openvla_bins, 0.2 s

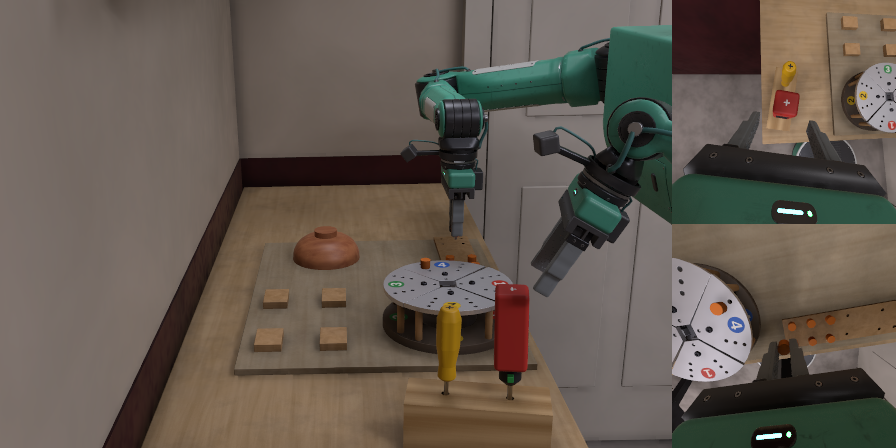R 227 7 1519, 2 95 32, 0 -32 95, 17. L 258 60 998, -46 81 37, 19 -32 93, 70. Base. Camera 635, -2 -95 -32

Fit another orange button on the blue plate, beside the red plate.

126 134 89 128 128 128 0 128 128 128 128 128 128 163 128 128 128
